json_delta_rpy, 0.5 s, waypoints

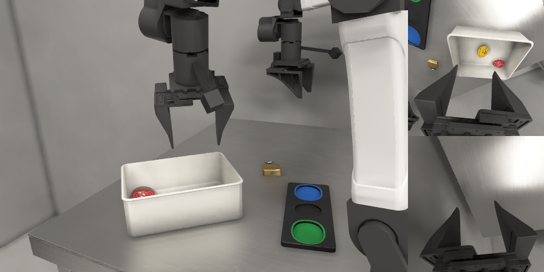R 396 -296 120, 0 -3 -100, -1 100 -3, 75. L 383 255 145, 17 -17 -97, 75 66 1, 75. Camera 40 694 338, 56 -76 -32, -81 -58 -5

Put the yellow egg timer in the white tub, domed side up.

{"done": true}
